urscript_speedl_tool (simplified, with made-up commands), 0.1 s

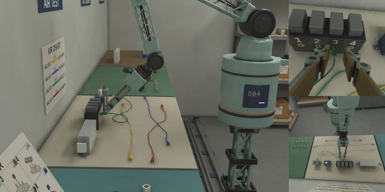R -169 548 1721, -68 73 5, 9 1 100, 33. Base. Camera 1484, 0 27 96, 100 -2 0

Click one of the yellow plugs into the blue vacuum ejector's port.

speedl(in_tool([0.034, 0.122, -0.076, -0.48, 0.07, 0.49]), a=5)
rq_move(206)
set_base([0.000, 0.000, 0.00])
